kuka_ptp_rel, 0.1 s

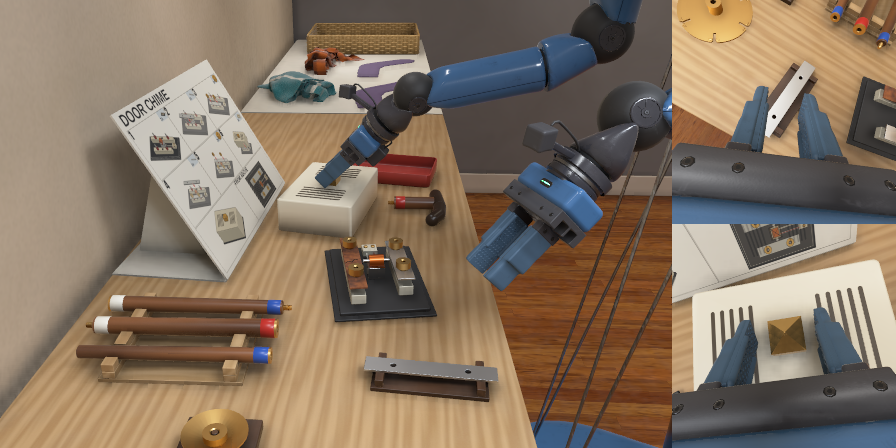R joints 1 -1 80 -18 -36 -155, 563 -267 82, 68 -20 -71, -28 -96 0, 56. L joints -6 -33 118 -22 -45 -148, 377 246 159, 68 20 -71, 29 -96 0, 31. Torso joints 840. Base. Camera 545 879 509, 1 -91 -42, -100 0 -1

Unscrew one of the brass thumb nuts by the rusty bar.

R: PTP_REL {A1 -0.32, A2 -1.62, A3 4.42, A4 0.64, A5 -2.79, A6 -0.78}
L: PTP_REL {A1 -2.53, A2 2.89, A3 -1.40, A4 0.22, A5 -4.17, A6 0.55}
